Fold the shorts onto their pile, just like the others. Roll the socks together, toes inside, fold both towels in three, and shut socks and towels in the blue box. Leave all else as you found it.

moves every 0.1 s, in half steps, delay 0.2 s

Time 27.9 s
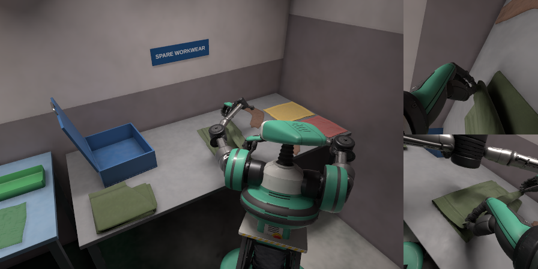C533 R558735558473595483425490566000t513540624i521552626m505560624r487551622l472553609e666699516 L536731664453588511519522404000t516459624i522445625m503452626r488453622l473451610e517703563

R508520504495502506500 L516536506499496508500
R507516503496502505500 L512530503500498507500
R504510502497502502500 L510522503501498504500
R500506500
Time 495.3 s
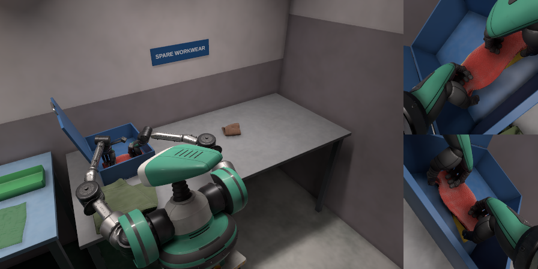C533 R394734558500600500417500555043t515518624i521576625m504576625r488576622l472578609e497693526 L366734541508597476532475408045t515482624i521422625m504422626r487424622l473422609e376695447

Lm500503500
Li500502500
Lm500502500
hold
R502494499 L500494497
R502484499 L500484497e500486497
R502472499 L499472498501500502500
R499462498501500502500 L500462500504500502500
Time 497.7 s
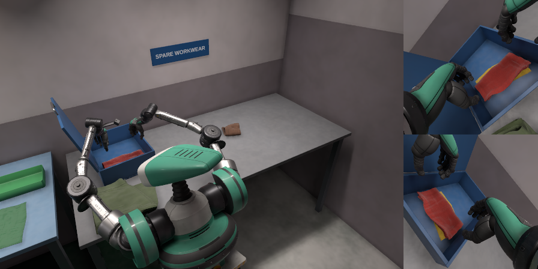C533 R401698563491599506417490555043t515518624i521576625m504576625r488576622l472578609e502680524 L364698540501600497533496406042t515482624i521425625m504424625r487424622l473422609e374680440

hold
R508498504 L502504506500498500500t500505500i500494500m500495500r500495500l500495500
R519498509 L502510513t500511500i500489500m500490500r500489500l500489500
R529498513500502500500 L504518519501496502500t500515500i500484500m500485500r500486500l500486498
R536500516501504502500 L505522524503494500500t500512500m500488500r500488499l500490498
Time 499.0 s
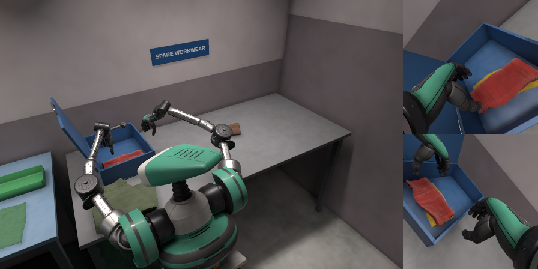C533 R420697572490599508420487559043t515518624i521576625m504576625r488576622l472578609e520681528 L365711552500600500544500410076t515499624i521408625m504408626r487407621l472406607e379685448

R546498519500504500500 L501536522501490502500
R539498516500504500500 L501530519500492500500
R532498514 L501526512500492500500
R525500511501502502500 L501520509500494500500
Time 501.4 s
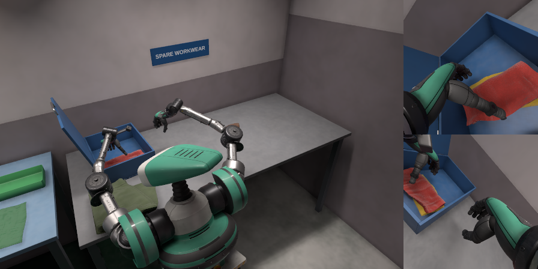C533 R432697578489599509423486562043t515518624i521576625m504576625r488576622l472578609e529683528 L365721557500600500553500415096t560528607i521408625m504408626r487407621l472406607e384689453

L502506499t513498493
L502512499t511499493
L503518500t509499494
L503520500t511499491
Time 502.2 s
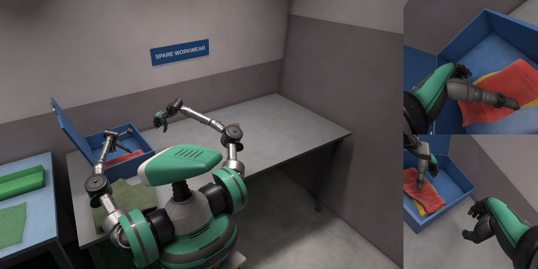C533 R432697578489599509423486562043t515518624i521576625m504576625r488576622l472578609e529683528 L366727558500600499553500415096t591522589i521408625m504408626r487407621l472406607e383692453

L503516500t509497491
L502514499t509497488
L502510499t509499485
Lt510498483
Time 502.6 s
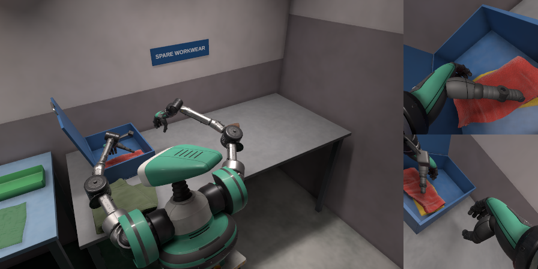C533 R432697578489599509423486562043t515518624i521576625m504576625r488576622l472578609e529684528 L367730558500600500553500415090t602513580i521408625m504408626r487407621l472406607e382693452

Lt509495485
Lt506497489
Lt505497487
Lt505496486
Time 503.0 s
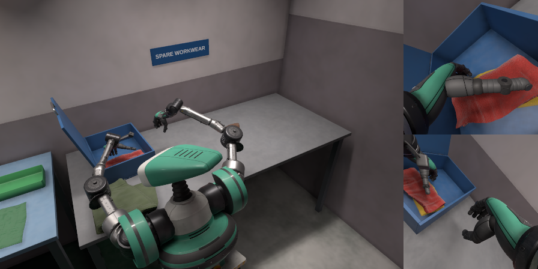C533 R432697578489599509423486562043t515518624i521576625m504576625r488576622l472578609e529684528 L367731558500600500553500415085t614507562i521408625m504408626r487407621l472406607e382693452

L500502500t504496488
L500504500503500500500t503497492
L502508499t503496492
L500510497t502496491
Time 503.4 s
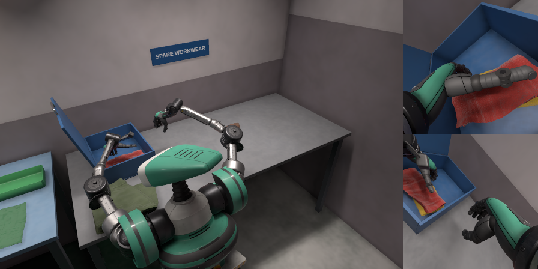C533 R432697578489599509423486562043t515518624i521576625m504576625r488576622l472578609e529684528 L367731558500600500553500415080t619503547i521408625m504408626r487407621l472406607e382693452

L500512500t502497487
L500512500
L500512500
L499510498
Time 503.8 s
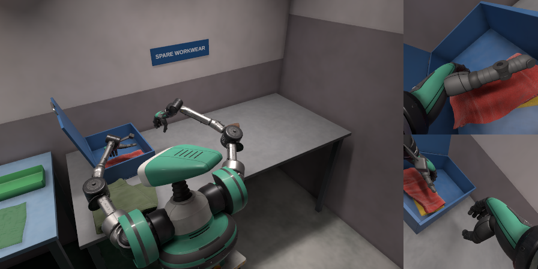C533 R432697578489599509423486562043t515518624i521576625m504576625r488576622l472578609e529684528 L367733558500600501553501415074t622497536i521408625m504408626r487407621l472406607e381695451

L500510500
L500512500
L502512499
L500512500
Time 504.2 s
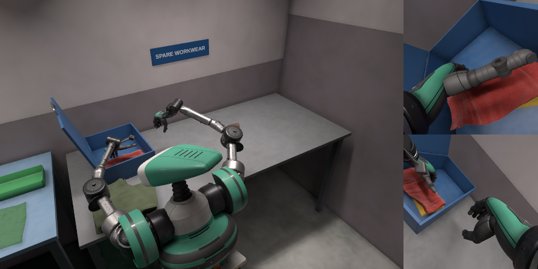C533 R432697578489599509423486562043t515518624i521576625m504576625r488576622l472578609e529684528 L367736558500600501553501415074t622496533i521408625m504408626r487407621l472406607e381696451

L500510500
L502512499
L502510499
L500508500
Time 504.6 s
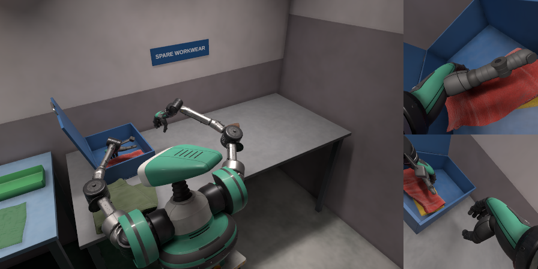C533 R432697578489599509423486562043t515518624i521576625m504576625r488576622l472578609e529684528 L367738558500600501553501415074t622496533i521408625m504408626r487407621l472406607e380697451

L500506500
hold
hold
hold
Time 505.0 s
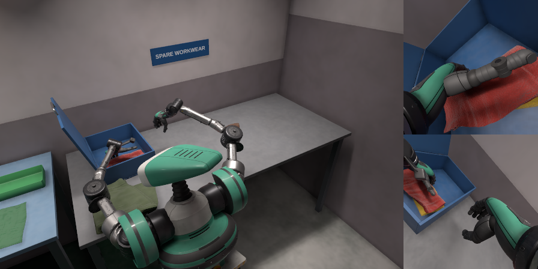C533 R432697578489599509423486562043t515518624i521576625m504576625r488576622l472578609e529684528 L367740558500600501553501415074t622496533i521408625m504408626r487407621l472406607e380698451

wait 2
L500500500
L500502500
hold
L502502499
hold
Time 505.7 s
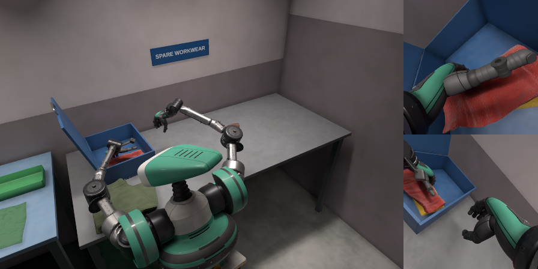C533 R432697578489599509423486562043t515518624i521576625m504576625r488576622l472578609e529684528 L367741558500600501553501415074t622496533i521408625m504408626r487407621l472406607e380698451

L500502500
L500502500
hold
L499502498
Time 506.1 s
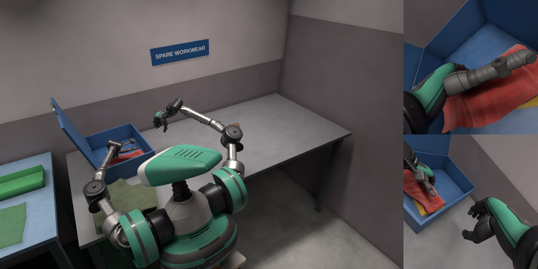C533 R432697578489599509423486562043t515518624i521576625m504576625r488576622l472578609e529684528 L367741558500600501553501415074t622496533i521408625m504407626r487407621l472406607e380698451

hold
hold
L502500499
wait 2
L500500500
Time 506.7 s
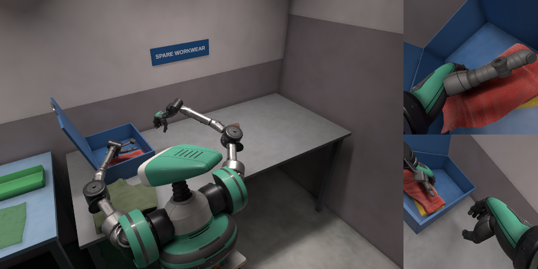C533 R432697578489599509423486562043t515518624i521576625m504576625r488576622l472578609e529684528 L367742558500600501553501415074t622496533i521408625m504407625r487407621l472406607e380698451

hold
L500502500
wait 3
L502502499
L502502496
L504502495
L503502493
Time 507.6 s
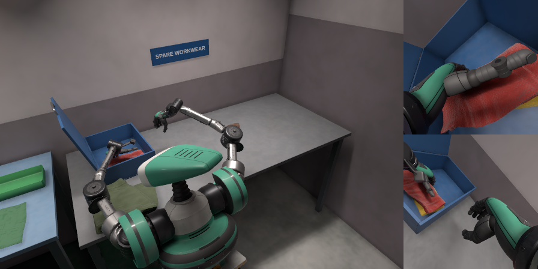C533 R432697578489599509423486562043t515518624i521576625m504576625r488576622l472578609e529684528 L367742558500600501553501415074t622496533i521408625m504407625r487407621l472406607e380698451

L503502493
L504502492
L504502492
L504502492
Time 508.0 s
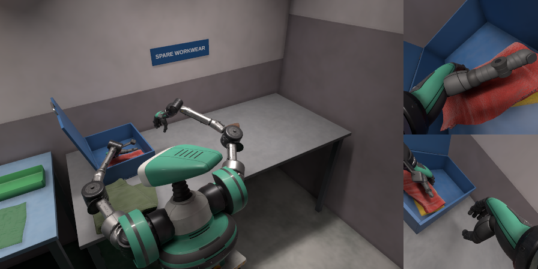C533 R432697578489599509423486562043t515518624i521576625m504576625r488576622l472578609e529684528 L368742557499600501553501415075t622496533i521408625m504406625r487407621l472406607e378698450

L503502493
L503502493
L503502493
L503502493
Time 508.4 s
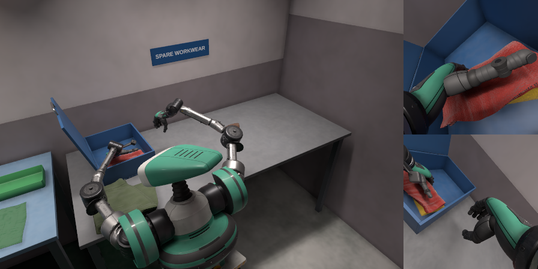C533 R432697578489599509423486562043t515518624i521576625m504576625r488576622l472578609e529684528 L368742556500600501553501415075t622496533i521407625m504406625r487407621l472406607e377698449

L504502492
L504502492
L504502495
hold
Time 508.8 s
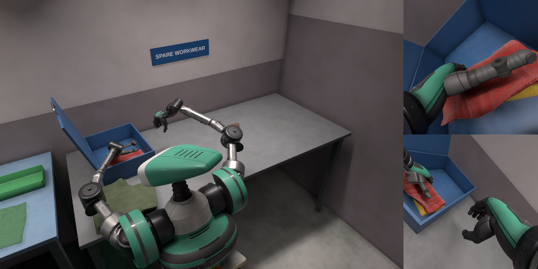C533 R432697578489599509423486562043t515518624i521576625m504576625r488576622l472578609e529684528 L369742554499600501553501415075t622496533i521407625m504406625r487407621l472406607e376698447

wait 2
L500498500
L502494499
L500492500
L498490504
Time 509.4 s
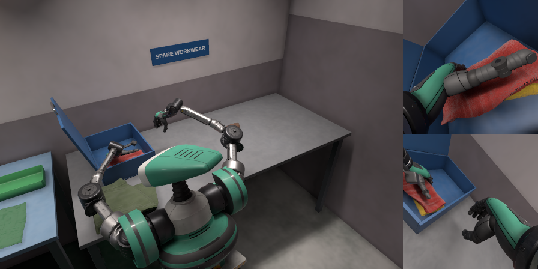C533 R432697578489599509423486562043t515518624i521576625m504576625r488576622l472578609e529684528 L369742554500600501553501415075t622496533i521407625m504407625r487407621l472406607e376698447

L494484509
L493480510
L493474510
L494468509
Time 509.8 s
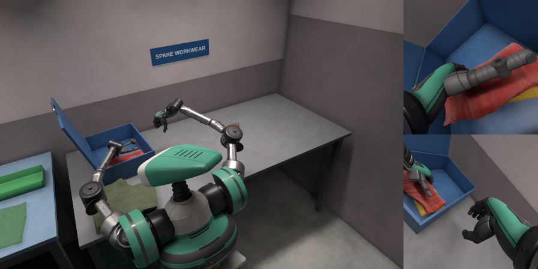C533 R432697578489599509423486562043t515518624i521576625m504576625r488576622l472578609e529684528 L368739556500600501553501415074t622496533i521408625m504407626r487407621l472406607e378697449

L499458508502500503500
L500450507504500502500
L503444505505502504500
L508440504504504502500
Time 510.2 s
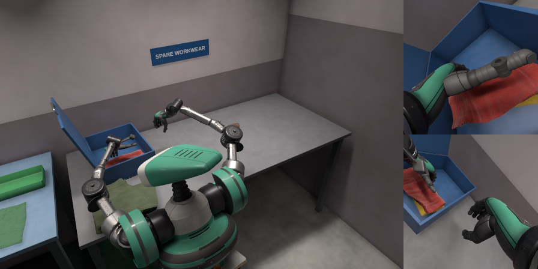C533 R432697578489599509423486562043t515518624i521576625m504576625r488576622l472578609e529684528 L368730558499600502553502415074t622496533i521408625m504407626r487407621l472406607e380694451

L512434503504504502500
L515432504504504502500
L516430501505506504500e508466497
L516432498505506504500
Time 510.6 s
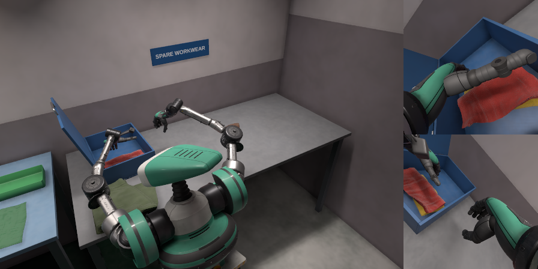C533 R432697578489599509423486562043t515518624i521576625m504576625r488576622l472578609e529684528 L370717559497600505550506414074t622496533i521408625m504407626r487407621l472406607e382690451

L515432497504504502500
L515438497504504502500
L513446498
L509458496
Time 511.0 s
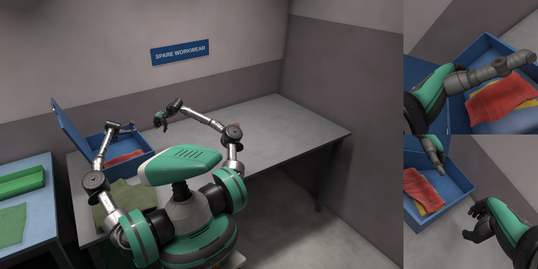C533 R432697578489599509423486562043t515518624i521576625m504576625r488576622l472578609e529683528 L373705558496600508548509413074t622496533i521408625m504407626r487407621l472406607e384683451

L507468495
L502478496
hold
L500496500
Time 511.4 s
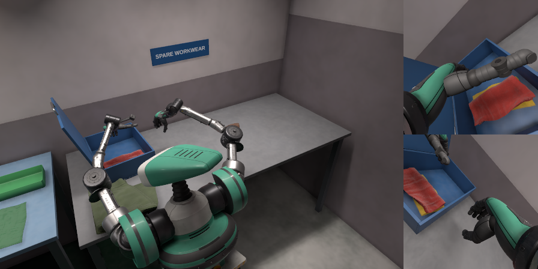C533 R432697578489599509423486562043t515518624i521576625m504576625r488576622l472578609e529684528 L374698558495600509547510412074t622496533i521408625m504407626r487407621l472406607e385681451

hold
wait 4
L499500498
hold
hold
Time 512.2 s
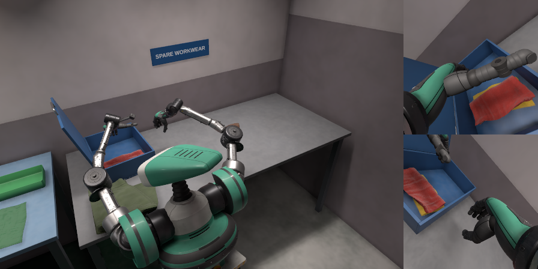C533 R432697578489599509423486562043t515518624i521576625m504576625r488576622l472578609e529684528 L374698558495600509547510412074t622496533i521408625m504407626r487407621l472406607e386680452

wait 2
Lt496508514i500494499m500498500
Lt482522538i500481494m500487497r500493499l500497499
Lt461531553i500472488m500477491r500483495l500489495
Lt438529552i500474486m500470486r500471489l499480488
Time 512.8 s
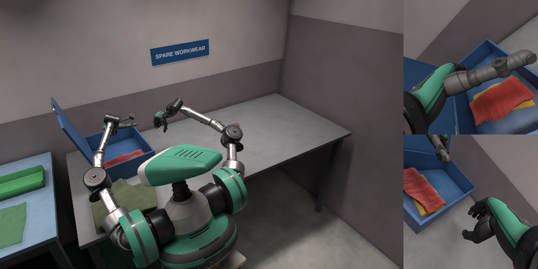C533 R432697578489599509423486562043t515518624i521576625m504576625r488576622l472578609e529684528 L374698558495600509547510412082t620502542i521404625m504406625r487407621l472406607e385680451

Lt420518536i500483490r500472486l498476481
Lt435508517i500490493m500487493l499482485
Lt460502504i500495496m500493495r500491493
Ll500496495
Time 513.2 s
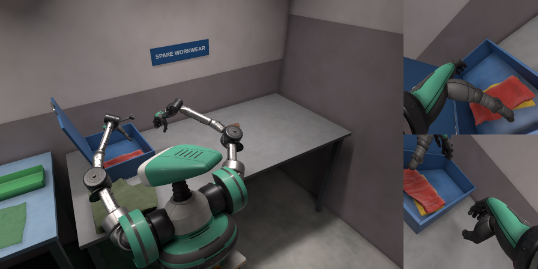C533 R432697578489599509423486562043t515518624i521576625m504576625r488576622l472578609e529684528 L374698558495600509547510412096t532537607i521373609m504374611r487373607l470382591e385680451

Ll499496495
Lt496499499 B500495496
B500485486
Lt499500499 B499470473
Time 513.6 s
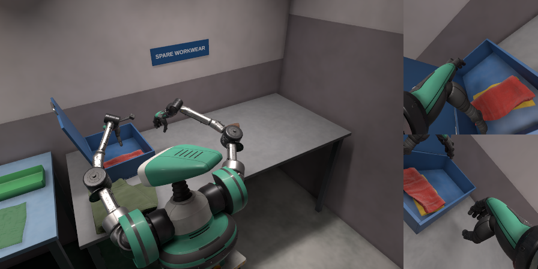C533 R432697578489599509423486562043t515518624i521576625m504576625r488576622l472578609e530684528 L374698558495600509547510412096t516537607i521370607m504370608r487369604l470378587e386680452

B498457460
B497446451
B496441445
R503498498 L502498499500500500500 B495438443
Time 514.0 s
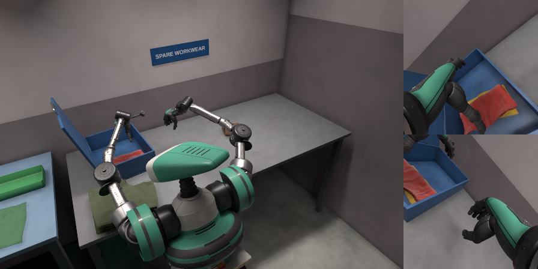C533 R464698591490599510430486570043t515518624i521576625m504576625r488576622l472578609e555683531 L404698577496600509538510408096t515536606i521370607m504369608r487369604l469376585e405680470

B495440444
L499496496 B496446449
B498455457
B499466468
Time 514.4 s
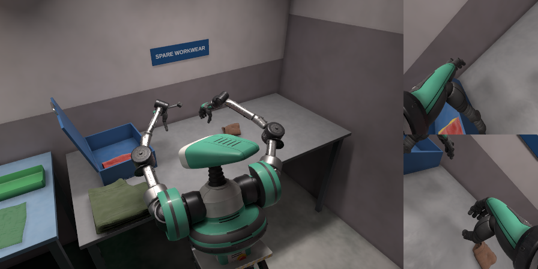C533 R516697604491599511441486580043t515518624i521576625m504576625r488576622l472578609e596684531 L454698600498600509523510403096t515536606i521370607m504369608r487369604l469376585e437680494

B499480482
B500491491
B504489489
B510477478
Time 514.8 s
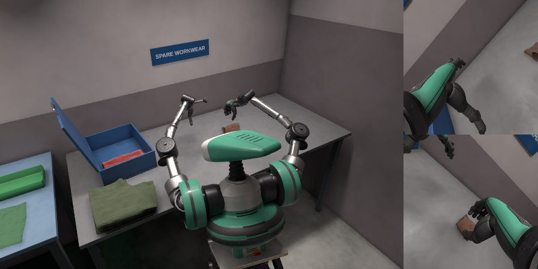C533 R537698607492599512446486583043t515518624i521576625m504576625r488576622l472578609e612684529 L475698606498600509517510402096t515536606i521370607m504369608r487369604l469376585e452680502

B515462466
B519450455
B521442448
B522439445
